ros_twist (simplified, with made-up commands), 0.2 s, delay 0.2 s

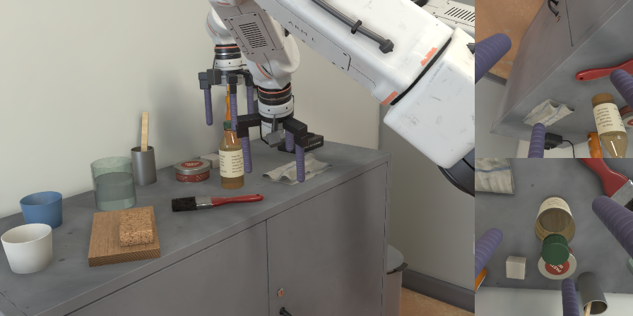R 776 -149 170, -1 0 -100, -74 68 1, 106. L 562 -52 123, 15 -27 -95, 71 70 -8, 116. Camera -47 780 447, 63 -72 -29, -76 -65 -5

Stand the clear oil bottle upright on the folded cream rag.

right_twist: {linear: {x: 0.000, y: 0.000, z: -0.122}, angular: {x: 0.00, y: -0.02, z: 0.00}}
right_gripper: {position: 0.106}
left_twist: {linear: {x: -0.002, y: 0.000, z: 0.001}, angular: {x: 0.00, y: 0.00, z: 0.00}}
left_gripper: {position: 0.116}
